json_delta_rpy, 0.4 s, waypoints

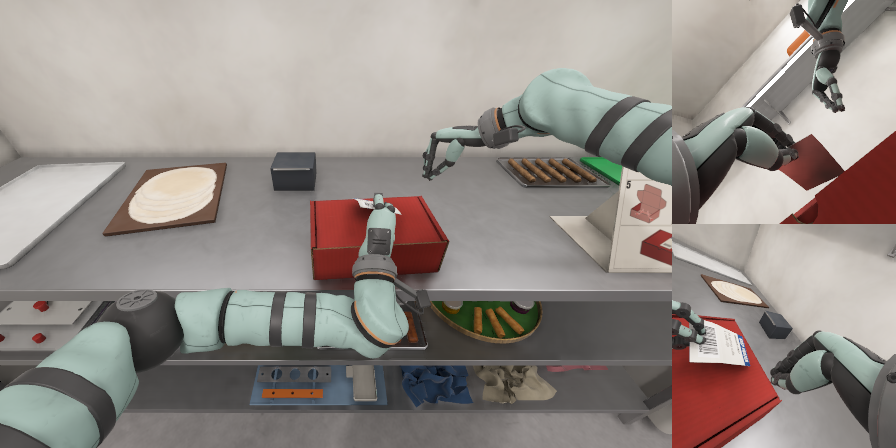R 696 -180 1031, 0 33 -94, 78 59 20, 0, tips 12 34 104, 18 40 105, 3 41 105. L 621 -81 999, 97 -8 -23, -23 2 -97, 0, tips 14 -34 104, 19 -41 105, 4 -44 104. Base. Head 0 24. Camera 215 -1 1283, 79 0 -62, 0 -100 0

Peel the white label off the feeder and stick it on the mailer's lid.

{"right": {"position": {"x": -1.3, "y": 55.3, "z": -21.9}, "rotation": {"roll": 0.0, "pitch": 0.1, "yaw": 0.0}, "thumb": {"thumb_x": 1.3, "thumb_y": 4.1, "thumb_z": -1.1}, "index": {"index_x": -0.2, "index_y": -1.0, "index_z": 0.0}, "middle": {"middle_x": 0.3, "middle_y": -0.9, "middle_z": 0.4}}, "left": {"position": {"x": -8.9, "y": 0.3, "z": -21.0}, "rotation": {"roll": 0.1, "pitch": -0.8, "yaw": 0.0}, "thumb": {"thumb_x": 2.7, "thumb_y": -9.4, "thumb_z": -3.6}, "index": {"index_x": -2.4, "index_y": 8.0, "index_z": -3.4}, "middle": {"middle_x": -0.7, "middle_y": 1.9, "middle_z": -0.8}}, "base": {"forward": -0.1, "left": 0.0, "turn_left": 0.0}}
